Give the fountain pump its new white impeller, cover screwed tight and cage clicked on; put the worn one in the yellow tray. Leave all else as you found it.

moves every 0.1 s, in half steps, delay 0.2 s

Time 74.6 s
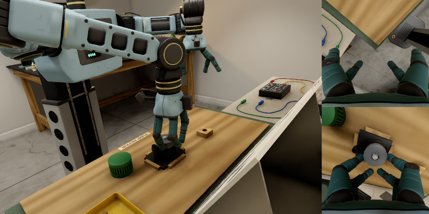C522 R501573368500600500543500590044t519470631i519530632m481511628r481488627e432493343 L528549448500600500400500505112t519583623i519418623m481461631r481538631e525508524

R499498523499382498500t500499500i500502499m500517502r500484502
R495500523499372498500i500498499m500510501r500490501e509502504
R490498524500370500500
R486498521500370500500i500499500
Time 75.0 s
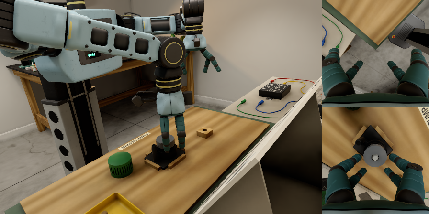C522 R501573371500600500489500599058t519463631i519537631m481531631r481469630e433494343 L528549448500600500400500505112t519583623i519418623m481461631r481538631e525508524

R483498519500370500500
R480498513500368500500m500501500
R477498508500368500500e487504493
R476500506500368500500e485500493
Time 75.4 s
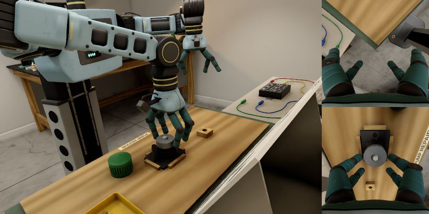C522 R499573374500600500428500569055t519465631i519535631m481534631r481466631e433495343 L528549448500600500400500505112t519583623i519418623m481461631r481538631e525508524

R476498502500370500500e482500492
R478498498500376500500e485504493
R485498497500414500500e491504496
R492500498500456500500e497498499
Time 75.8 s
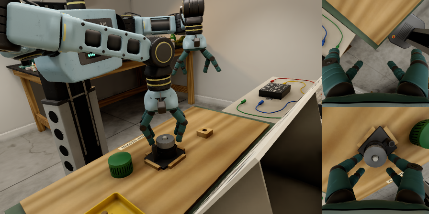C522 R495573375500600500401500486055t519465631i519535631m481535631r481466631e430495342 L528549448500600500400500505112t519583623i519418623m481461631r481538631e525508524

hold
hold
hold
R498498501500502500500t500506500i500494500m500494500r500506500
